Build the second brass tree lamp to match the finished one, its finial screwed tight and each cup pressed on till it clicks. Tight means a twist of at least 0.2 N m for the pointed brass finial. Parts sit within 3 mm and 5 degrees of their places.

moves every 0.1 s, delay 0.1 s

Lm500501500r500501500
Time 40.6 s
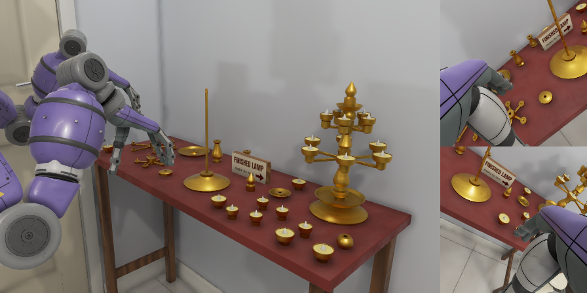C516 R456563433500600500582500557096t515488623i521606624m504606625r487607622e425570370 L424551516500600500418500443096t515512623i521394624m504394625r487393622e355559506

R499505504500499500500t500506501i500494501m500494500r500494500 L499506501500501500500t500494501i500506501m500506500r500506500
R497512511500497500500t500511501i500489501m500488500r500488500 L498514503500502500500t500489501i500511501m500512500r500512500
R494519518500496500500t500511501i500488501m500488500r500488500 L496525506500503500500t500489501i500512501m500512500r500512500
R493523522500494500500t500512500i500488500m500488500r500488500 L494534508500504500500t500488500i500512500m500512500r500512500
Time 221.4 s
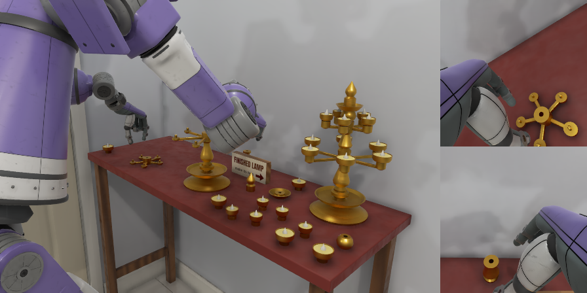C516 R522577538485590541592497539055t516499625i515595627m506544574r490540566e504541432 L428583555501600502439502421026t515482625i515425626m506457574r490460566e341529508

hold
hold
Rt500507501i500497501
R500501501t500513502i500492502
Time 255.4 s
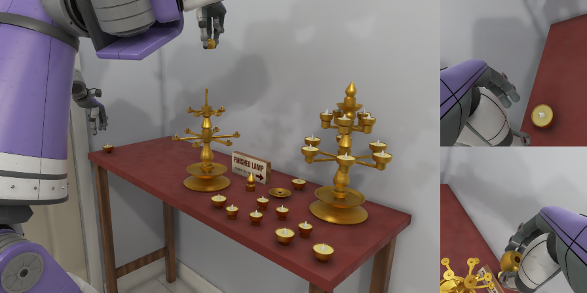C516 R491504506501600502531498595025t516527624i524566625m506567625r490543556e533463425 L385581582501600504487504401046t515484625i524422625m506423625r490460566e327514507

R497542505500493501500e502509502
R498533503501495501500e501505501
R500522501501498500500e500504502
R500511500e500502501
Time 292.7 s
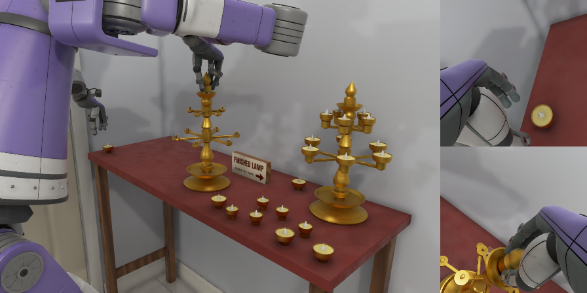C516 R490530509500600501566500575019t514529624i524564625m506563625r490543556e529494440 L385581583501600504487504401046t515484625i524422625m506423625r490460566e327514507

Rt500499500m500502500r500499500
Rt500499500i500502500m500502500
Rt500498500i500502500m500502500
Ri500502500m500502500
Ri500501500
R500500500500499500500m500501500r500499502
R500501500500483500500m500501500r500499505
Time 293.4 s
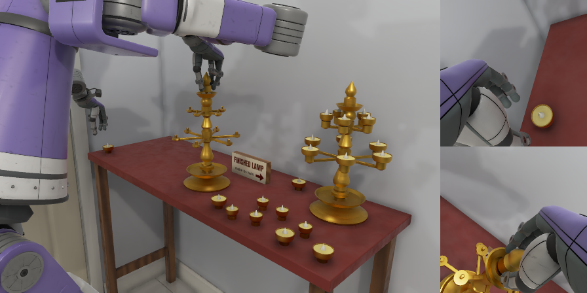C516 R490530509500600501566500575026t514527624i524568625m506567625r490542556e529494440 L385581582501600504487504401046t515484625i524422625m506423625r490460566e327514507

R500501500500462500500t501499500r500500507
R501500499500451500500r500499506
R501500499500447500500r500499505e512494464
R500500500500447501500
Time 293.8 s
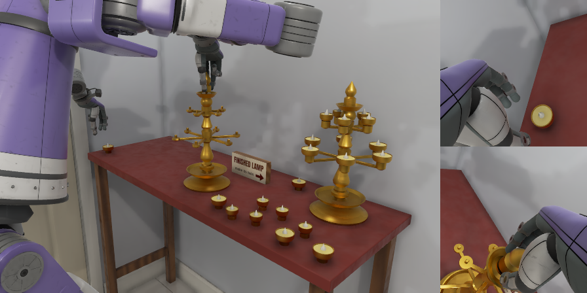C516 R490531509500600500517500599027t515526624i524568625m506568625r490540563e533494429 L385581582501600504487504401046t515484625i524422625m506423625r490460566e327514507

R500499501501449501500r500500502
R501499501501449501500
R501500501500450501500
R500500501500450501500
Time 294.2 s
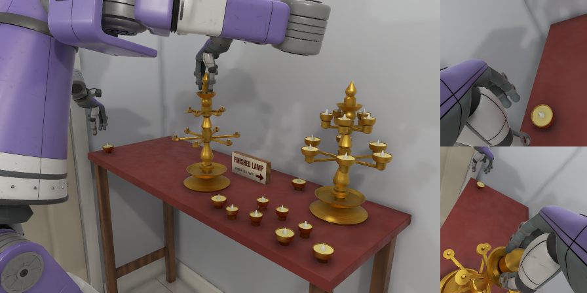C516 R490531509501600500444501583027t515526624i524568625m506568625r490540566e535493423 L385581582501600504487504401046t515484625i524422625m506423625r490460566e327514507

R500500501500449501500
R500500501500447501500
R499500500500446500500
R499499500500447500500e479494544
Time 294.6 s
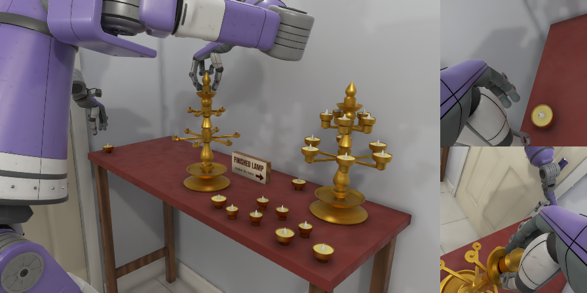C516 R490531509499600500402499521027t515526624i524568625m506568625r490540566e531495435 L385581582501600504487504401046t515484625i524422625m506423625r490460566e327514507

R500500500500447499500
R500500500500461499500
R500500500499483499500
R501500500499496499500
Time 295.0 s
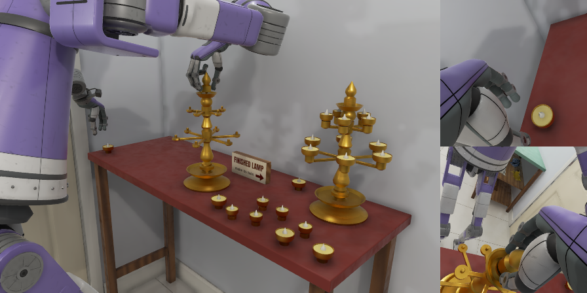C516 R489530509499600500409499459027t515525624i524568625m506568625r490540566e522494452 L385581583501600504487504401046t515484625i524422625m506423625r490460566e327514507

hold
hold
Rt500505500i500495500m500495500
hold
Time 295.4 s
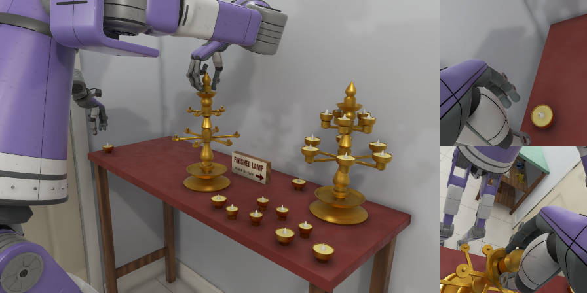C516 R490530509499600499409499458027t515526624i524568625m506568625r490540566e521493453 L385581583501600504487504401046t515484625i524422625m506423625r490460566e327514507

Ri500495500m500495500
Rt500499500i500495500m499500500
Rt500504499i500498499m500498499
R500500500t501510497i499497498m500496498r500500498
Rt501511497r500500497
Ri499497499
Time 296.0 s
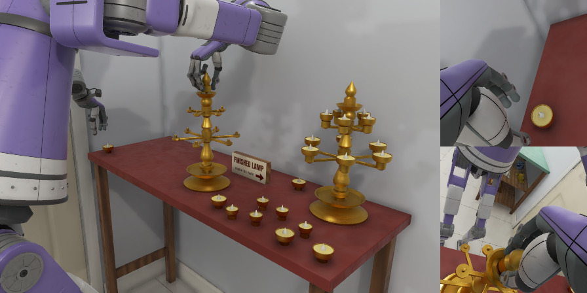C516 R490530509500600499409499458021t515528624i524563625m506564625r490540566e521493453 L385581582501600504487504401046t515484625i524422625m506423625r490460566e327514507

R500500500500514500500r500500497
R500500500500535500500r500500497e518503472
R500500499501548500500i499496499
R500500499501551500500m499495498r500501497
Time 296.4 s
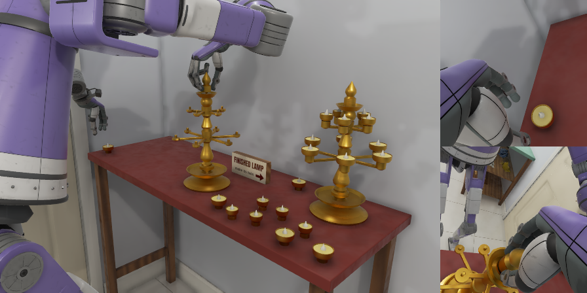C516 R490531509500600499402500481020t515529624i524564625m507564625r490540562e525494448 L385581583501600504487504401046t515484625i524422625m506423625r490460566e327514507

R500500500500553500500t501510498i499495499
R500500501500553500500t501511498m500493498r500501497e516495460
R500500501501552500500t501512497i499494499m500493498r500501497
R501500500501551501500
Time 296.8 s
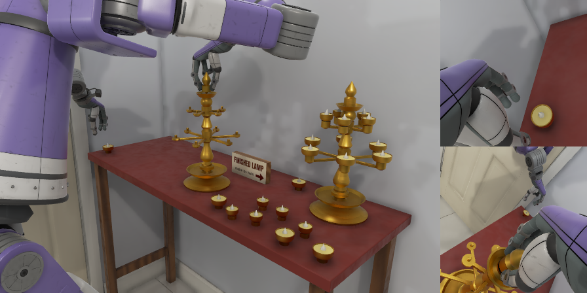C516 R490531509501600499416501555019t515529624i524563625m506564625r490541559e533494430 L385581582501600504487504401046t515484625i524422625m506423625r490460566e327514507

R501501500501550501500r500501498
R500501500500549501500r500501499
R500501500500551500500
R501501500500552500500
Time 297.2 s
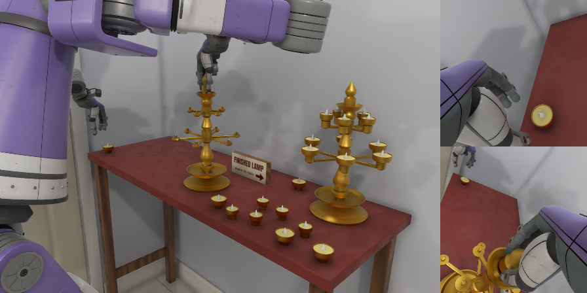C516 R489531509500600500475500597019t515530624i524563625m506564625r490542556e535492423 L385581582501600504487504401046t515484625i524422625m506423625r490460566e327514507

R501501500500553500500
R501501500500552500500
R501500500500543499500
R501500500500522499500
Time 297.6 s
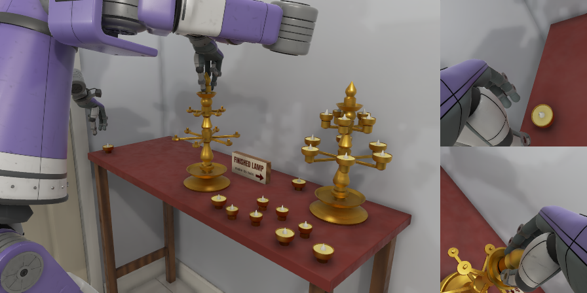C516 R489531509499600500551500586019t515530624i524563625m506564625r490543556e531494435 L385581582501600504487504401046t515484625i524422625m506423625r490460566e327514507

Rt500509498i499496499m500494498
R501500500500501500500t501511497i499495498
hold
hold
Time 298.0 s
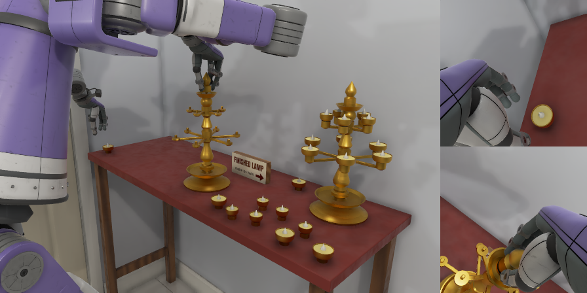C516 R490530509500600501567499574019t515529624i523563625m506564625r490543556e529494440 L385581582501600504487504401046t515484625i524422625m506423625r490460566e327514507

Rt500507498i500497499m500497498
Rt500501500i500500501m500499500
Rt500499500i500501500m500501500
Rt500498500i500502500m500502500
Rt500498500i500502500m500502500
Rt500498500i500503500m500503500
hold
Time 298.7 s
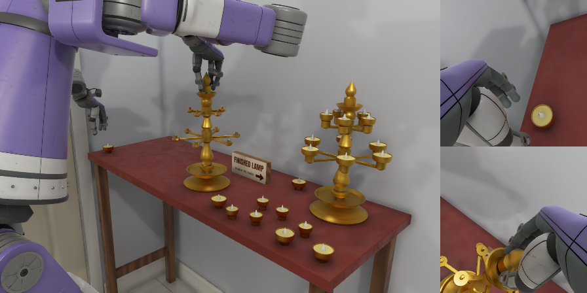C516 R490530509500600501567499574024t516526624i524565625m507565625r490543556e529494440 L385581582501600504487504401046t515484625i524422625m506423625r490460566e327514507

hold
R500500500500490500500t499500500i500501500r500498504
R500501500499470500500r500497506
R500501499499453500500r500497507e516495462
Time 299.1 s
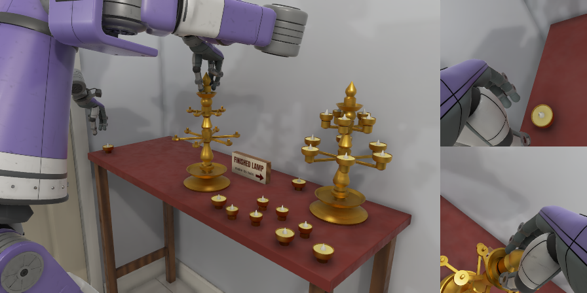C516 R490531509500600501563499578027t515525624i524567625m507568625r490542556e529494439 L385581583501600504487504401046t515484625i524422625m506423625r490460566e327514507

R500500499500448501500r500499506
R500499500501448501500r500500504
R500499501501448501500r500501503
R501500501501450501500
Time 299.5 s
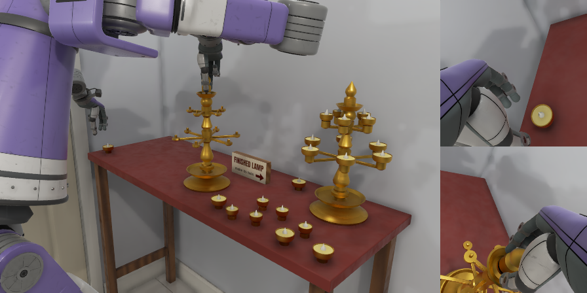C516 R490531509500600499495501600027t515525624i524567625m507568625r490540564e535493425 L385581582501600504487504401046t515484625i524422625m506423625r490460566e327514507

R501500501500449501500
R500500501500450501500
R499499501500448501500
R499500500500447501500e488502535
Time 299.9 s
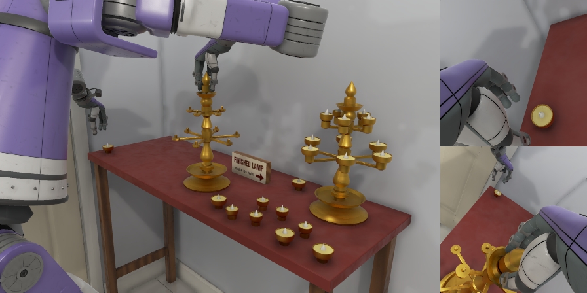C516 R490531509500600500429501570027t515525624i524567625m507568625r490540566e534494426 L385581582501600504487504401046t515484625i524422625m506423625r490460566e327514507

R500500500500447500500
R500500501500448500500
R499500500500447500500
R499500500500454499500e477492538
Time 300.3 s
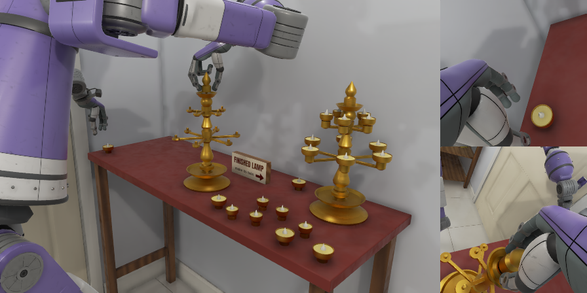C516 R490531509499600500400499500027t515525624i524567625m507568625r490540566e528495443 L385581582501600504487504401046t515484625i524422625m506423625r490460566e327514507

R500500500499474499500
R501500500499491499500
hold
hold
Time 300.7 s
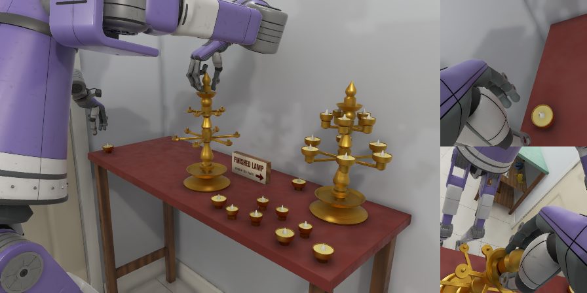C516 R489531509499600499409499458027t515525624i524567625m507568625r490540566e521493453 L385581583501600504487504401046t515484625i524422625m506423625r490460566e327514507

Rt500504500i500496500m500496500
Rt500505500i500495500m500495500
Rt500505500i500495500m500495500
Rt501500500i500499500m500495500
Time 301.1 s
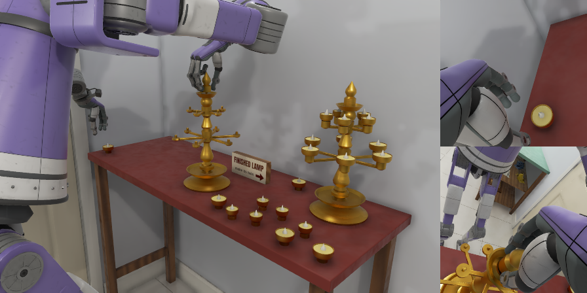C516 R490531509499600499409499458022t515528625i524565626m507565625r490540566e521493453 L385581583501600504487504401046t515484625i524422625m506423625r490460566e327514507

R500500500t501505499i499497499m500498499
Rt501510497i499495498m499496498r500500498
Rt501512497r500500497
Rt501510497
R500500500500507500500i499494499r500500497
R500500500500526499500t501510498m500496499r500500497
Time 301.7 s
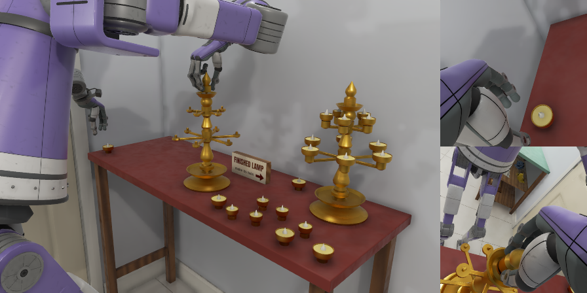C516 R490531509499600499409499458019t515529624i524564625m506563625r490541563e521493453 L385581583501600504487504401046t515484625i524422625m506423625r490460566e327514507

R500500499500543499500
R500500499501552500500t501511497i499493498m500496498r500501497e524504456
R500500499501553501500t502513497m500495498
R500500499500553501500i499493498r500501497
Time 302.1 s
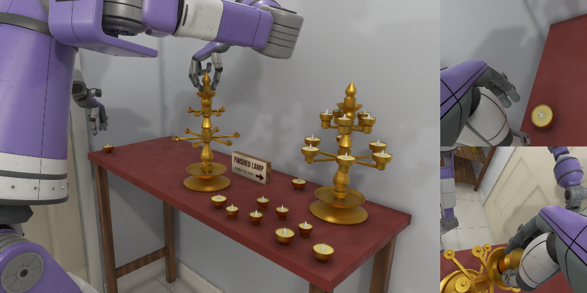C516 R490531509501600500401501510019t514529624i524563626m506563625r490541560e528495441 L385581582501600504487504401046t515484625i524422625m506423625r490460566e327514507

R500500500500553501500t503513497r500501497e514494462
R500500500501551500500m500494498
R500500499501551500500
R500501499501549501500
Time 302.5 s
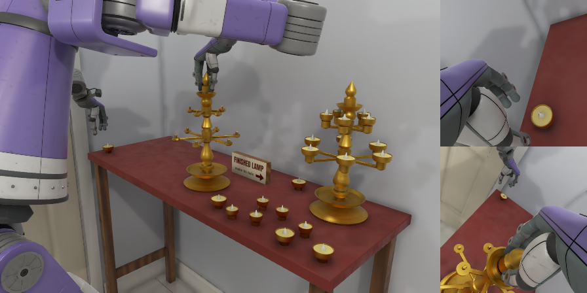C516 R490531509501600499437501578018t514530624i524563626m506563625r490542556e535493425 L385581582501600504487504401046t515484625i524422625m506423625r490460566e327514507

R500501500500550500500
R500500500500551500500
R499500500500553500500
R499501500500553499500
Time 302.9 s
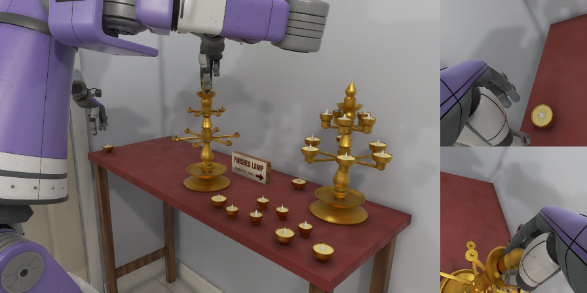C516 R490531509499600500506500600018t514530624i524564626m506563625r490542556e535492425 L385581582501600504487504401046t515484625i524422625m506423625r490460566e327514507

R500500500500550499500
R500500500500531499500t504512497i498492498r500501500
hold
hold
